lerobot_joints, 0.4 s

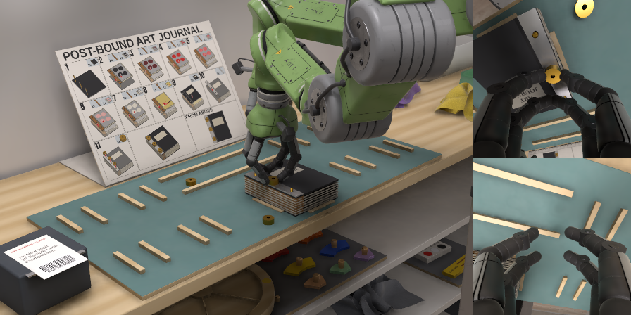R joints -11 4 59 30 143 114 -133, 560 -108 85, 0 0 -100, 27 -96 0, 32, tips 18 -24 147, 18 24 146, -18 24 146, -18 -24 147. L joints -26 -34 68 65 36 -111 -53, 411 37 66, 11 -6 -99, 42 91 0, 14, tips 19 15 147, 18 -14 145, -18 -4 143, -18 6 143. Torso joints 760. Base. Camera -496 939 626, 69 -62 -38, -67 -74 -2
{"right_j1.pos": -10.6, "right_j2.pos": 4.4, "right_j3.pos": 59.2, "right_j4.pos": 29.5, "right_j5.pos": 142.6, "right_j6.pos": 113.8, "right_j7.pos": -132.5, "right_grip.pos": 25, "right_thumb_x.pos": 18.5, "right_thumb_y.pos": -23.9, "right_thumb_z.pos": 146.6, "right_index_x.pos": 18.4, "right_index_y.pos": 24.0, "right_index_z.pos": 146.3, "right_middle_x.pos": -18.4, "right_middle_y.pos": 23.8, "right_middle_z.pos": 146.4, "right_ring_x.pos": -18.4, "right_ring_y.pos": -23.6, "right_ring_z.pos": 146.7, "left_j1.pos": -25.8, "left_j2.pos": -34.1, "left_j3.pos": 67.6, "left_j4.pos": 64.9, "left_j5.pos": 36.3, "left_j6.pos": -111.3, "left_j7.pos": -53.1, "left_grip.pos": 11, "left_thumb_x.pos": 19.1, "left_thumb_y.pos": 15.2, "left_thumb_z.pos": 146.7, "left_index_x.pos": 18.4, "left_index_y.pos": -14.4, "left_index_z.pos": 145.3, "left_middle_x.pos": -18.4, "left_middle_y.pos": -4.4, "left_middle_z.pos": 142.9, "left_ring_x.pos": -18.4, "left_ring_y.pos": 5.6, "left_ring_z.pos": 142.9, "t1.pos": 760.0, "forward.pos": 0.0, "left.pos": 0.0, "turn_left.pos": 0.0}

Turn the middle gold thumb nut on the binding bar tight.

{"right_j1.pos": -10.6, "right_j2.pos": 4.3, "right_j3.pos": 59.3, "right_j4.pos": 29.6, "right_j5.pos": 142.6, "right_j6.pos": 113.8, "right_j7.pos": -132.6, "right_grip.pos": 25, "right_thumb_x.pos": 18.5, "right_thumb_y.pos": -24.0, "right_thumb_z.pos": 146.5, "right_index_x.pos": 18.4, "right_index_y.pos": 24.1, "right_index_z.pos": 146.2, "right_middle_x.pos": -18.4, "right_middle_y.pos": 23.9, "right_middle_z.pos": 146.4, "right_ring_x.pos": -18.4, "right_ring_y.pos": -23.7, "right_ring_z.pos": 146.6, "left_j1.pos": -25.9, "left_j2.pos": -34.3, "left_j3.pos": 67.8, "left_j4.pos": 65.1, "left_j5.pos": 36.3, "left_j6.pos": -111.4, "left_j7.pos": -53.1, "left_grip.pos": 0, "left_thumb_x.pos": 18.8, "left_thumb_y.pos": 3.1, "left_thumb_z.pos": 141.7, "left_index_x.pos": 18.4, "left_index_y.pos": 1.3, "left_index_z.pos": 139.7, "left_middle_x.pos": -18.4, "left_middle_y.pos": 4.6, "left_middle_z.pos": 137.9, "left_ring_x.pos": -18.4, "left_ring_y.pos": -3.4, "left_ring_z.pos": 137.9, "t1.pos": 759.9, "forward.pos": 0.0, "left.pos": -0.1, "turn_left.pos": 0.0}
